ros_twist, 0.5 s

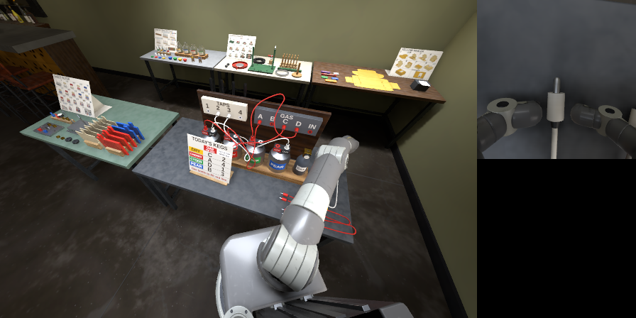R 605 -630 768, 32 -16 -93, -44 -90 1, 28, tips 0 -27 158, 30 125 157, 0 25 160, -30 126 156. Base. Camera 15 142 1669, 62 -12 -77, -19 -98 0

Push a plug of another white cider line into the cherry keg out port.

twist: {linear: {x: 0.001, y: 0.001, z: -0.008}, angular: {x: 0.00, y: 0.00, z: 0.00}}
gripper: {position: 0.021}
thumb: {thumb_x: 0.000, thumb_y: 0.009, thumb_z: 0.002}
index: {index_x: 0.000, index_y: 0.000, index_z: 0.000}
middle: {middle_x: 0.000, middle_y: -0.009, middle_z: 0.001}
ring: {ring_x: 0.000, ring_y: -0.002, ring_z: 0.002}
cmd_vel: {linear: {x: 0.000, y: 0.000}, angular: {z: 0.000}}
